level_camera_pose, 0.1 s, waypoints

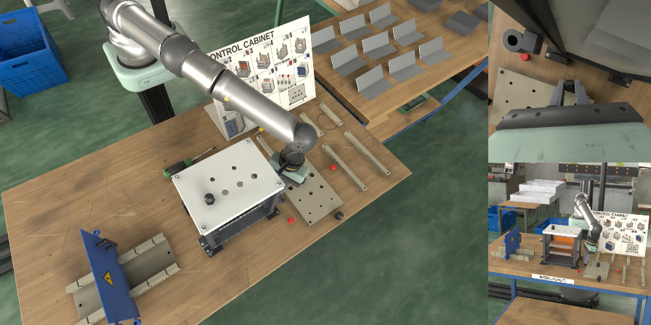R 122 715 295, -13 97 -20, -84 0 55, 19. Base. Camera 750, 2 88 47, 100 -2 0
R531679324487597480416500555019 B500500500

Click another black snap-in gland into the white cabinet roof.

R531673325487597480416500555000
